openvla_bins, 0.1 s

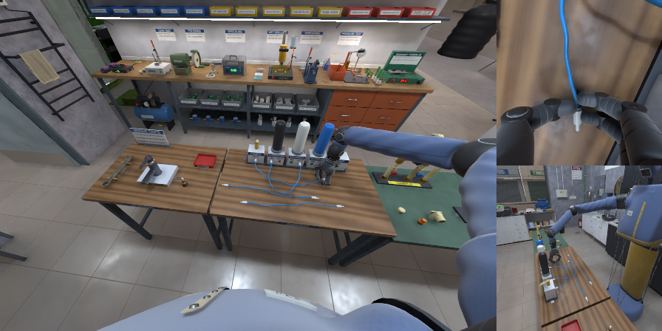R 469 94 1072, 1 67 74, -9 -74 67, 1, tips 0 -15 158, 15 5 160, -15 12 160. Base. Camera 858, 0 -68 -74

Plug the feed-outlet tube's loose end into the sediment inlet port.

126 131 123 128 128 128 0 128 126 129 128 129 129 128 129 129 128 128 128
